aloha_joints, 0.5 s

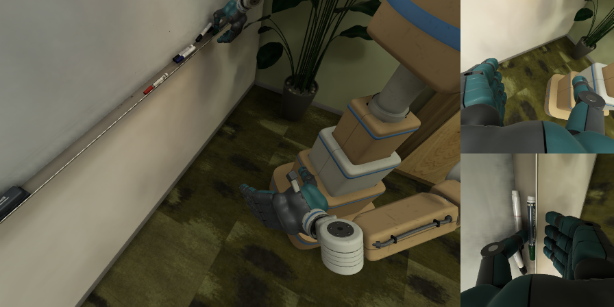R joints -7 53 76 25 -45 -132, 428 -750 853, 42 -47 -77, -55 55 -63, 32, tips 0 -31 180, 43 27 184, 14 27 184, -14 27 184, -43 27 184. L joints 17 22 71 74 -89 13, 497 178 874, 3 -79 -62, -97 -18 19, 155, tips 0 92 181, 43 -89 184, 14 -89 184, -14 -89 184, -43 -89 184. Torso joints 635. Camera 718 432 1478, -16 -55 -82, -96 27 1
[0.301, 0.382, 1.242, 1.287, -1.557, 0.223, 0.99, 0.000, 0.092, 0.181, 0.043, -0.089, 0.184, 0.014, -0.089, 0.184, -0.014, -0.089, 0.184, -0.043, -0.089, 0.184, -0.117, 0.923, 1.323, 0.434, -0.786, -2.303, 0.20, 0.000, -0.031, 0.180, 0.043, 0.027, 0.184, 0.014, 0.027, 0.184, -0.014, 0.027, 0.184, -0.043, 0.027, 0.184, 0.635]

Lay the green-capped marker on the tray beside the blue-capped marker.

[0.301, 0.382, 1.243, 1.288, -1.557, 0.223, 0.99, 0.000, 0.092, 0.181, 0.043, -0.090, 0.184, 0.014, -0.088, 0.184, -0.014, -0.088, 0.184, -0.043, -0.088, 0.184, -0.150, 0.949, 1.385, 0.436, -0.812, -2.264, 0.04, 0.000, -0.011, 0.173, 0.043, 0.018, 0.181, 0.014, 0.018, 0.181, -0.014, 0.018, 0.181, -0.043, 0.018, 0.181, 0.635]
